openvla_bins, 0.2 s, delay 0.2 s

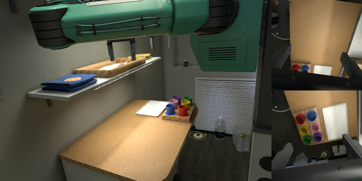R 163 -283 1177, 10 95 30, -86 -7 51, 108. L -60 -146 820, 10 95 29, -85 -7 52, 108. Base. Camera 601, -10 -95 -30

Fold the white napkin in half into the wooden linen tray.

done
